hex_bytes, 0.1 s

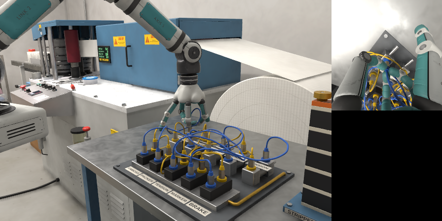R 74 306 930, 1 100 -1, 45 -1 -89, 8, tips 0 -13 131, 94 -31 142, 8 9 130, -8 9 130, -94 -31 142. Base. Camera 1189, -1 26 97, 100 3 0

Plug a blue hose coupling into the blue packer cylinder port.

7FE808804800800800FFF8008008008108087FC8007FF7F480E7EA7EA7E58047F9800800800
